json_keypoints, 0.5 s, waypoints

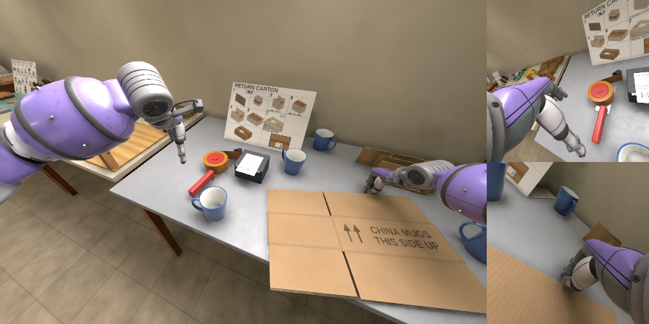R 636 -415 797, 0 0 -100, 100 -3 0, 0, tips 14 41 123, 22 50 125, 4 49 125, -12 51 122. L 548 245 1003, 0 0 -100, -91 -42 0, 96, tips 15 12 123, 21 -104 125, 4 -106 125, -12 -106 122. Base. Head 7 41. Camera 179 11 1291, 75 10 -66, 13 -99 0
{"right": {"points": [636.0, -414.7, 917.3, 626.3, -414.9, 797.3, 646.3, -415.5, 797.3], "thumb": [14.2, 40.7, 123.4], "index": [21.6, 49.7, 125.5], "middle": [3.8, 49.5, 125.0], "ring": [-12.3, 51.1, 121.8]}, "left": {"points": [547.5, 244.8, 1122.5, 495.1, 220.3, 1002.4, 600.4, 269.2, 1002.6], "thumb": [15.1, 12.0, 123.0], "index": [20.9, -104.2, 124.7], "middle": [3.9, -106.2, 125.3], "ring": [-12.3, -106.5, 121.7]}, "base": [0.0, 0.0, 0.000], "head": [0.131, 0.720]}

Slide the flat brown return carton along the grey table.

{"right": {"points": [574.8, -430.3, 916.7, 564.8, -430.2, 796.7, 584.8, -430.8, 796.7], "thumb": [15.2, 44.1, 122.4], "index": [21.4, 48.1, 125.2], "ring": [-12.3, 51.0, 121.8]}, "left": {"points": [547.5, 244.7, 1122.5, 495.2, 220.4, 1002.4, 600.4, 269.3, 1002.6], "thumb": [15.2, 12.0, 123.0], "index": [21.0, -106.2, 124.6], "middle": [3.8, -106.4, 125.3], "ring": [-12.3, -106.7, 121.7]}}
